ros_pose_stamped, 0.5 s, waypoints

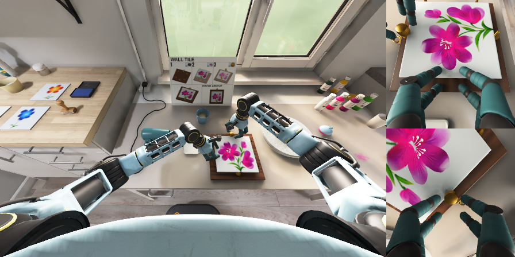R 520 -231 53, 0 0 -100, 75 66 -1, 35, tips 19 -25 132, 19 26 131, -19 26 131, -19 -25 131. L 404 -109 40, 0 -56 -83, -100 0 0, 30, tips 19 23 131, 19 -23 131, -19 -23 131, -19 23 131. Base. Head 0 55. Camera 124 0 653, 57 0 -82, 0 -100 0
right_pose: {position: {x: 0.5199, y: -0.2315, z: 0.0525}, orientation: {x: -0.410, y: -0.912, z: 0.003, w: 0.001}}
right_gripper: {position: 0.0350}
right_thumb: {thumb_x: 0.0189, thumb_y: -0.0253, thumb_z: 0.1315}
right_index: {index_x: 0.0186, index_y: 0.0259, index_z: 0.1313}
right_middle: {middle_x: -0.0186, middle_y: 0.0256, middle_z: 0.1308}
right_ring: {ring_x: -0.0186, ring_y: -0.0255, ring_z: 0.1309}
left_pose: {position: {x: 0.4037, y: -0.1089, z: 0.0400}, orientation: {x: 0.676, y: -0.677, z: 0.206, w: 0.207}}
left_gripper: {position: 0.0301}
left_thumb: {thumb_x: 0.0188, thumb_y: 0.0232, thumb_z: 0.1308}
left_index: {index_x: 0.0186, index_y: -0.0231, index_z: 0.1313}
left_middle: {middle_x: -0.0186, middle_y: -0.0233, middle_z: 0.1310}
left_ring: {ring_x: -0.0186, ring_y: 0.0232, ring_z: 0.1311}
base: {forward: 0.0000, left: 0.0000, turn_left: 0.000}
head: {pan: -0.001, tilt: 0.960}

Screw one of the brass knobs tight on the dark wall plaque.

right_pose: {position: {x: 0.5261, y: -0.2100, z: 0.0523}, orientation: {x: 0.195, y: -0.981, z: 0.000, w: 0.003}}
right_gripper: {position: 0.0353}
right_thumb: {thumb_x: 0.0189, thumb_y: -0.0252, thumb_z: 0.1315}
right_index: {index_x: 0.0186, index_y: 0.0259, index_z: 0.1312}
right_middle: {middle_x: -0.0186, middle_y: 0.0250, middle_z: 0.1307}
right_ring: {ring_x: -0.0186, ring_y: -0.0258, ring_z: 0.1316}
left_pose: {position: {x: 0.4038, y: -0.1082, z: 0.0335}, orientation: {x: 0.677, y: -0.676, z: 0.204, w: 0.209}}
left_gripper: {position: 0.0298}
left_index: {index_x: 0.0186, index_y: -0.0233, index_z: 0.1313}
left_middle: {middle_x: -0.0186, middle_y: -0.0293, middle_z: 0.1330}
left_ring: {ring_x: -0.0186, ring_y: 0.0262, ring_z: 0.1321}
base: {forward: 0.0000, left: 0.0002, turn_left: 0.000}
head: {pan: 0.001, tilt: 0.959}
